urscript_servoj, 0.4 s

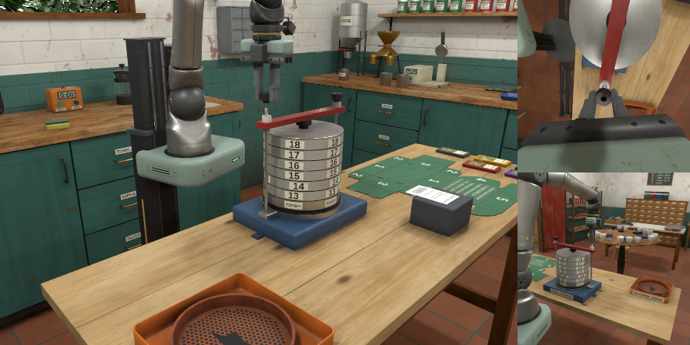R joints 35 9 13 98 -2 74 -113, 448 -183 351, -1 0 -100, 100 2 -1, 26. Torso joints 519. Base. Camera 961 -1010 512, -51 79 -34, 84 54 0
servoj([0.6180, 0.1485, 0.2220, 1.7110, -0.0339, 1.2926, -1.9778])
rq_move(195)
set_torso([0.519])
set_base([0.000, 0.000, 0.0000])

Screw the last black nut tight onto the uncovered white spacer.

servoj([0.6161, 0.1622, 0.2195, 1.7512, -0.0373, 1.2393, -1.9749])
rq_move(254)
set_base([0.000, 0.000, -0.0001])
